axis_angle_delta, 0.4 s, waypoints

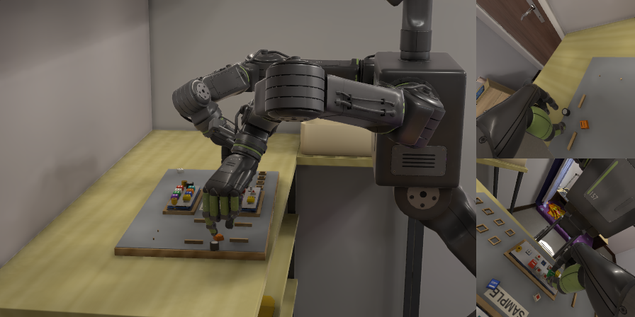R 388 22 80, 0 0 -100, -97 -22 0, 2, tips 15 35 125, 16 59 126, 7 45 65, -10 41 58, -22 41 53. L 393 266 66, 0 -1 -100, -52 -86 1, 17, tips 15 -25 125, 15 -69 126, 6 -44 74, -10 -40 66, -21 -39 59. Base. Camera 174 1693 581, 13 -96 -26, -99 -13 0

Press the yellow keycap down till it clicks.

right position: 0.0 0.0 -1.1; rotation: 0.05 0.43 0.90 0.2; gripper: 0.0; thumb: 0.1 0.9 -0.2; index: 0.1 -0.8 -0.3; middle: 0.0 0.0 0.0; ring: 0.0 0.0 0.0; little: 0.1 -0.1 0.0
left position: 0.3 1.3 -0.8; rotation: 0.30 0.06 0.95 3.0; gripper: 1.7; thumb: 0.0 0.0 0.0; index: 0.0 0.0 0.0; middle: 0.0 0.0 0.0; ring: 0.0 0.0 0.0; little: 0.0 0.0 0.0
base: 0.0 0.0 0.0
